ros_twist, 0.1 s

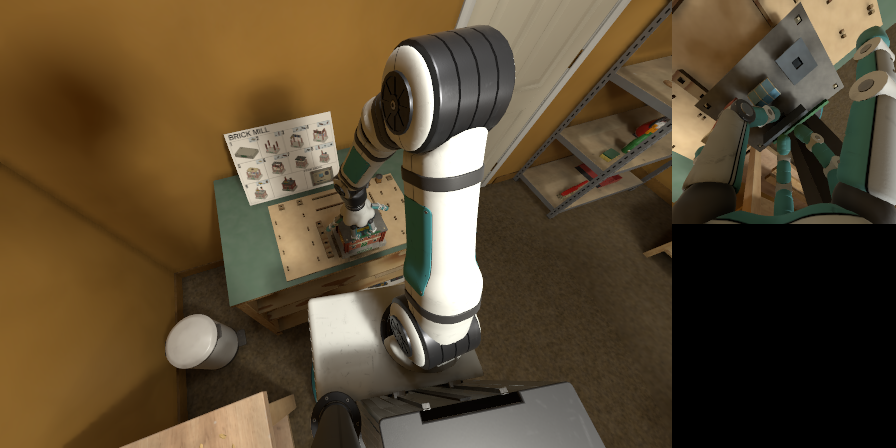R 425 25 164, -1 -19 -98, -99 -13 3, 28, tips 0 -22 146, 105 -34 136, 13 17 146, -13 18 146, -104 -34 137. Base. Camera 9 177 920, 50 -8 -86, -16 -99 0

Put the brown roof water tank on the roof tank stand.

twist: {linear: {x: -0.002, y: -0.007, z: 0.114}, angular: {x: 0.00, y: 0.00, z: 0.00}}
gripper: {position: 0.044}
thumb: {thumb_x: 0.000, thumb_y: 0.000, thumb_z: 0.000}
index: {index_x: 0.008, index_y: 0.004, index_z: -0.013}
middle: {middle_x: 0.000, middle_y: 0.000, middle_z: 0.000}
ring: {ring_x: 0.000, ring_y: 0.000, ring_z: 0.000}
little: {little_x: -0.052, little_y: -0.014, little_z: -0.049}
cmd_vel: {linear: {x: 0.000, y: 0.000}, angular: {z: 0.00}}
